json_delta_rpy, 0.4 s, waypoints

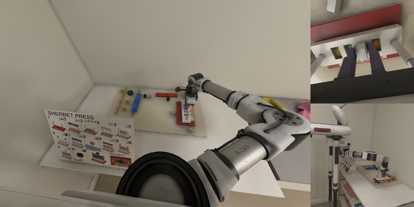R 734 -148 876, -1 0 -100, 100 1 -1, 25. Base. Head 7 50. Camera 247 9 1461, 64 8 -77, 12 -99 0

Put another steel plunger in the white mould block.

{"arm": {"position": {"x": 3.2, "y": 6.9, "z": 18.0}, "rotation": {"roll": 0.0, "pitch": 0.0, "yaw": -0.7}}, "base": {"forward": -0.2, "left": 0.1, "turn_left": 0.0}}
